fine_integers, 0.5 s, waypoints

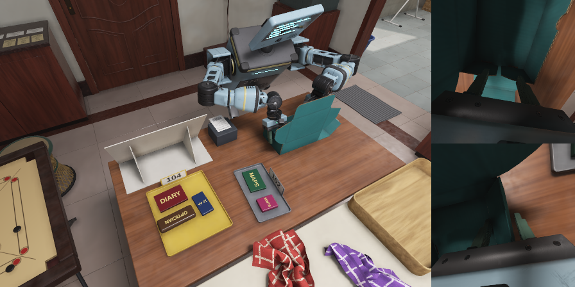R 586 -117 45, 32 5 -94, 11 -99 -2, 49. L 545 95 90, -1 0 -100, -100 -8 1, 60. Base. Camera 1304 -646 916, -66 20 -73, 30 95 -2
58586,-11676,4503,-30581,-1621,-5145,4860,54493,9519,8985,23038,-21277,-41,5987,0,0,0

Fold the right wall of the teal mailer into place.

58794,-12308,4133,-30575,-1551,-5741,857,54539,9581,7483,23090,-21318,-12,6246,0,20,6
